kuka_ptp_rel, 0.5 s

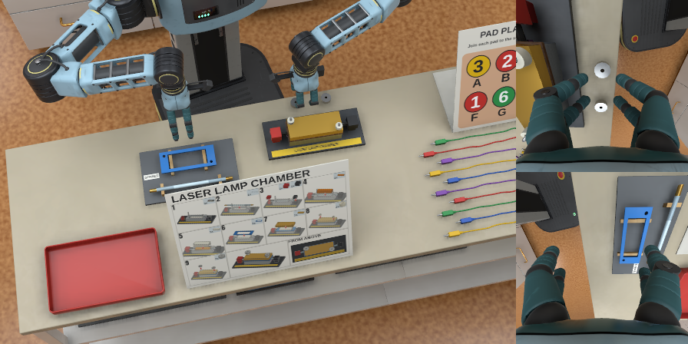R joints 99 62 -77 130 -74 103 -98, 348 -196 935, 1 0 -100, 98 -21 1, 112, tips 19 -66 131, 19 66 131, -19 66 131, -19 -66 131. L joints 94 48 -90 124 -86 91 -114, 376 132 853, 0 0 -100, -98 18 0, 36, tips 18 26 131, 19 -26 131, -19 -26 131, -19 26 131. Torso joints 561. Base. Camera 1239 -310 2625, -36 13 -92, 36 93 -1

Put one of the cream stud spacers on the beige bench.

R: PTP_REL {A1 0.02, A2 -0.06, A3 0.00, A4 -0.02, A5 0.02, A6 0.02, A7 0.05}
L: PTP_REL {A1 4.21, A2 -12.63, A3 2.67, A4 -18.70, A5 3.87, A6 4.82, A7 5.28}
L: GRIP(36.1)
